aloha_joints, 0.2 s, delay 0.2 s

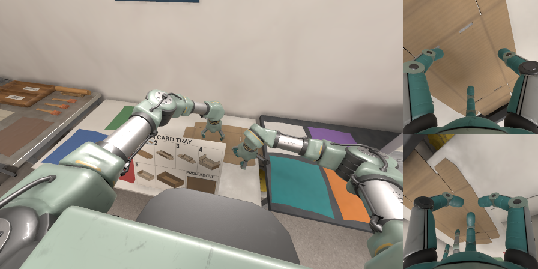R joints 68 30 -93 101 -148 93 107, 490 -118 881, 14 1 -99, -50 86 -7, 30, tips 0 -23 132, 20 12 133, -20 11 133. L joints 81 5 -120 54 103 -60 -107, 651 57 867, 26 0 -97, 97 1 26, 110, tips 0 63 146, 55 -32 146, -54 -31 146. Torso joints 475. Base. Head 12 50. Camera 103 15 1506, 63 13 -77, 21 -98 0
[1.422, 0.080, -2.097, 0.938, 1.801, -1.041, -1.861, 0.77, 0.000, 0.063, 0.146, 0.055, -0.032, 0.146, -0.054, -0.031, 0.146, 1.187, 0.520, -1.621, 1.762, -2.576, 1.625, 1.864, 0.21, 0.000, -0.023, 0.132, 0.020, 0.012, 0.133, -0.020, 0.011, 0.133, 0.475, 0.000, 0.000, 0.000, 0.208, 0.873]

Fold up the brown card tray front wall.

[1.338, 0.047, -2.081, 0.827, 1.770, -1.003, -1.922, 0.77, 0.000, 0.063, 0.146, 0.055, -0.031, 0.146, -0.054, -0.031, 0.146, 1.187, 0.520, -1.621, 1.762, -2.576, 1.625, 1.864, 0.21, 0.000, -0.023, 0.132, 0.020, 0.012, 0.132, -0.020, 0.012, 0.133, 0.475, 0.000, 0.000, 0.000, 0.206, 0.872]
